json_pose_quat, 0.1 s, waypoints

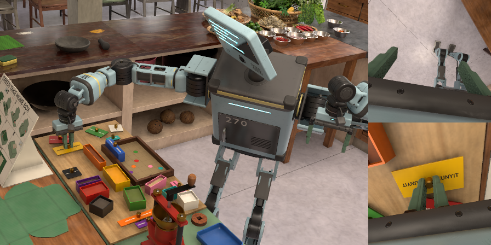R 407 -680 834, -2 -1 -100, 82 -57 -1, 13. L 355 306 1104, 1 0 -100, 0 -100 0, 110. Base. Camera 1802 228 1875, -84 -25 -48, -33 94 9
{"right": {"position": [0.407, -0.680, 0.834], "rotation": [0.000, -0.887, -0.461, 0.010], "gripper": 0.013}, "left": {"position": [0.355, 0.306, 1.104], "rotation": [0.001, 1.000, 0.001, 0.004], "gripper": 0.110}, "base": [0.000, 0.000, 0.000]}

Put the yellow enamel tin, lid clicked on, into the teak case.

{"right": {"position": [0.407, -0.680, 0.849], "rotation": [-0.001, -0.890, -0.456, 0.009], "gripper": 0.000}, "left": {"position": [0.356, 0.305, 1.104], "rotation": [0.000, 1.000, 0.000, 0.000]}}
